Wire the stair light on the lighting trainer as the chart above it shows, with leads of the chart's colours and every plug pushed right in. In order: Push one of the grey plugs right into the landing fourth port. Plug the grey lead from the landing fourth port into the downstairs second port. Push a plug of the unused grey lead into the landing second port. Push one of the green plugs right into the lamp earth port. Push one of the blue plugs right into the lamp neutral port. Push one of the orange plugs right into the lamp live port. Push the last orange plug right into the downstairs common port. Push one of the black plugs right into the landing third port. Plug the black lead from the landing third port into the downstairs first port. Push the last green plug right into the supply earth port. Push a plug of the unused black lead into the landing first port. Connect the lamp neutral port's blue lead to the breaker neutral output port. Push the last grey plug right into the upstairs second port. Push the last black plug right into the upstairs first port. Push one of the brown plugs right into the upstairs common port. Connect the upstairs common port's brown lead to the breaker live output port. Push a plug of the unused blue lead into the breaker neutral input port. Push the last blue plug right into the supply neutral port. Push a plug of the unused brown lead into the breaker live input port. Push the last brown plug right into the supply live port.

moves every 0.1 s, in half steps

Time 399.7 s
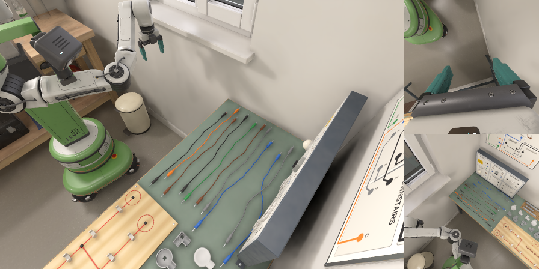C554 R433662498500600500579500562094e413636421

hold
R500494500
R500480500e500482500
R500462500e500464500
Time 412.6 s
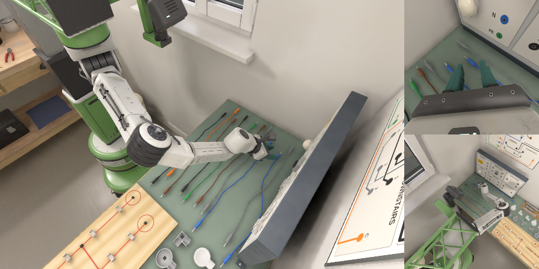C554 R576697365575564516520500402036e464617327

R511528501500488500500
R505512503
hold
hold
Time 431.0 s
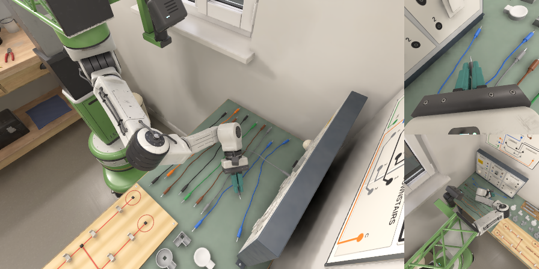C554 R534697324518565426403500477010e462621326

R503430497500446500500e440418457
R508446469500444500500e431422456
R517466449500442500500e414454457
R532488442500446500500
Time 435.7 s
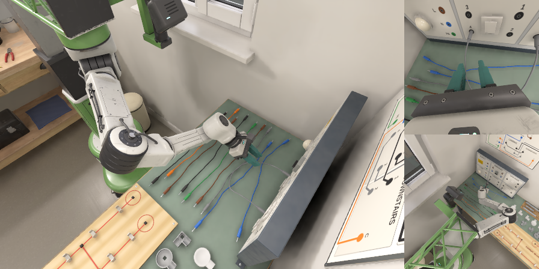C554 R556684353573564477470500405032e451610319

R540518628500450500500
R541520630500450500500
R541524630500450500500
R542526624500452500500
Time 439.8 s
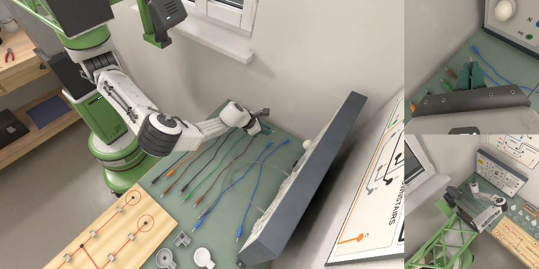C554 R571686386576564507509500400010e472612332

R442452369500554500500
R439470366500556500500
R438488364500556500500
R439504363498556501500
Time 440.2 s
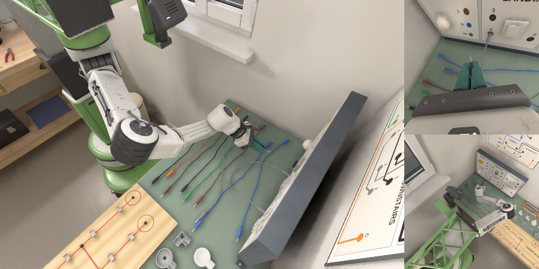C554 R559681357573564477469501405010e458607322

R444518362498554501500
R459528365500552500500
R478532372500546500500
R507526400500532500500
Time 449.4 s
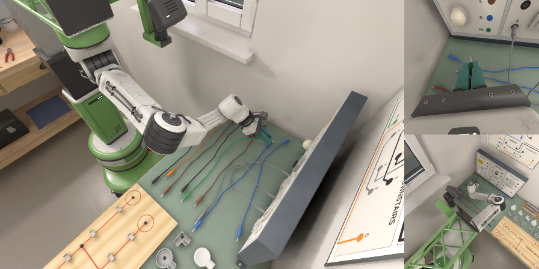C554 R572687374571564470461500408010e476615336

R568534416500556500500e549538558
R564522433500540500500e541524552
R552514451500522500500e531516540
R537508466499510498500
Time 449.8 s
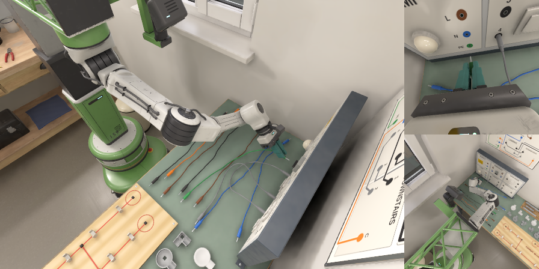C554 R585692359558565451436500423010e484621346

R523504481
R512502493500500500500
hold
hold
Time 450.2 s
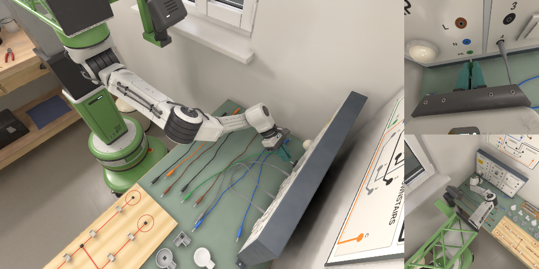C554 R588693357558564450435500424010e486622348

R500500500
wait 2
R506500495
R514500488
R517498486
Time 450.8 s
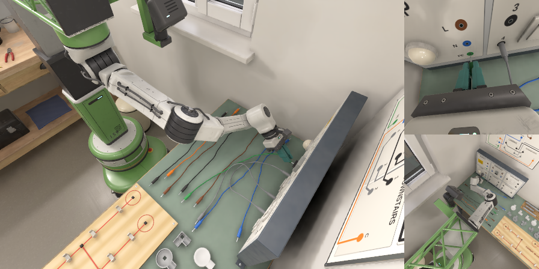C554 R589693356558564450435500424010e486622348

R515498487
R517498486
R518498485
R521498482
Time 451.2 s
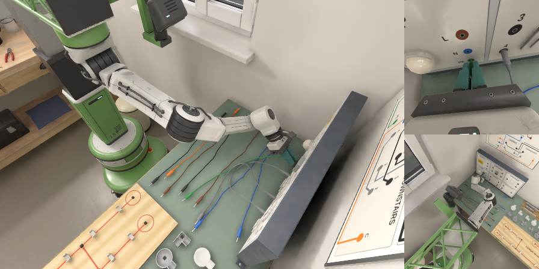C554 R593693352558565450435500424010e487623350

R521498482
R518498485
R514498488
R509498492
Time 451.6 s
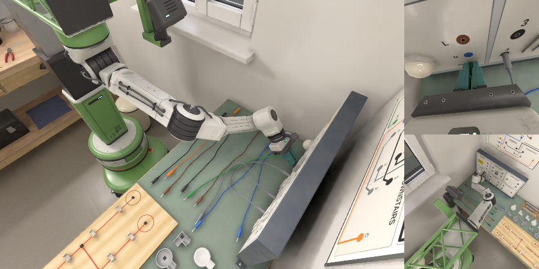C554 R594693352557566450435499424010e488623351

R505498496
R502498499
R500498500
R500498500
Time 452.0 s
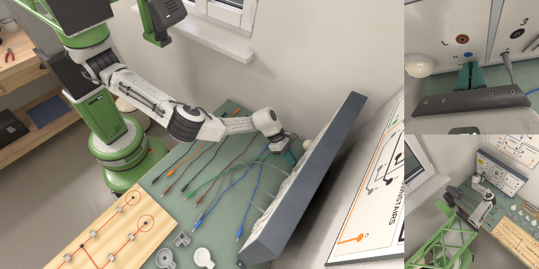C554 R594693352558565450435500424010e487623350

hold
hold
R500498500499500498513
hold
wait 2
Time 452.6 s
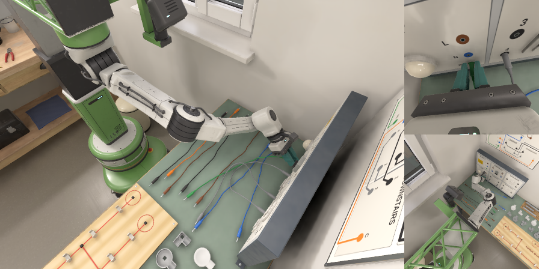C554 R594693352558564450435500424021e487623350

hold
hold
R494494505
R486484512
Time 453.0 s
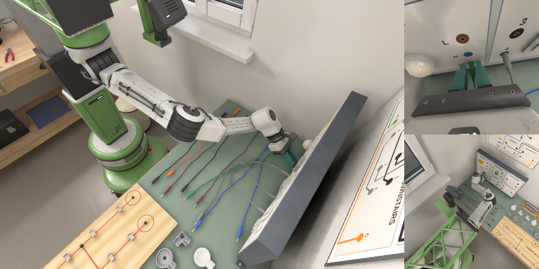C554 R594693352558564450435500424023e487623350

R471468524e492470481
R454450541500498500500e487456472
R440438559500492500511e476450462
R431436574500482500500e472448461
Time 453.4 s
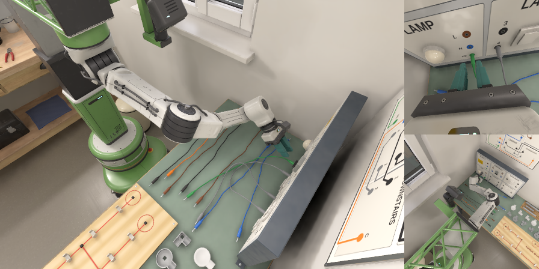C554 R585683360560564451437500423023e484615344

R426452586501466502500e463454456
R424476593501452502500e460468455
R426514592500442500500
R430550588500438500500
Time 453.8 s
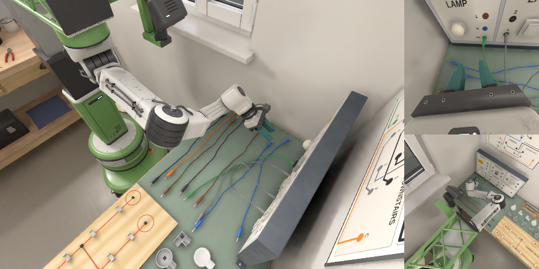C554 R569678379572564472464500407034e476609335

R453578568500438500500
R487588537500436500500
R515580503500440500500
R533556477501448502500
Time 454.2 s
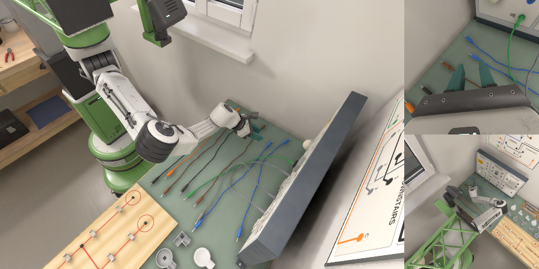C554 R565695387577564505507500400034e468619330

R534532472501462502500
R525518477500480500500
R515510487500492500500
hold
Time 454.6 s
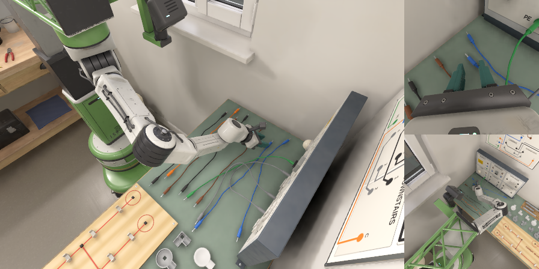C554 R571700383574564519525500403034e467621329

hold
hold
R520512502500498500500
R541524505500496500500
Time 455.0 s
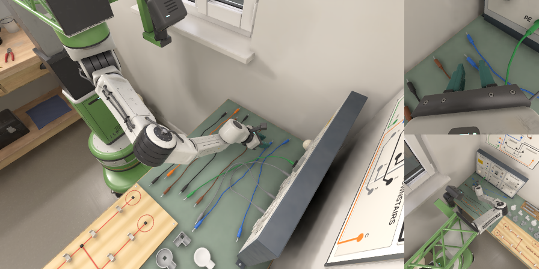C554 R572700383574564520525500403034e468622330

R546530508
R536528509
R521524506500498500500
R510516502
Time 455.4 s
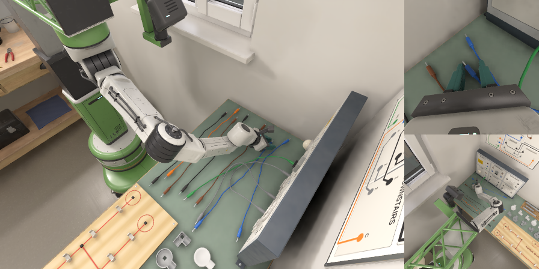C554 R580707384574564521527500404034e473628335

R503508500
hold
hold
R500502500500500500466
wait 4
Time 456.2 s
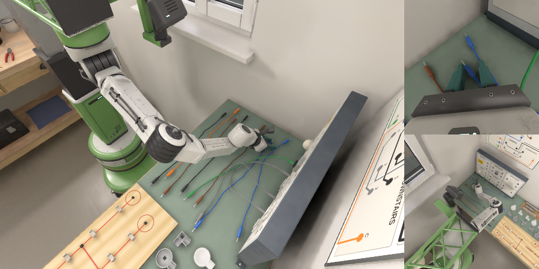C554 R580708384574564521527500404034e473629336

hold
hold
hold
hold
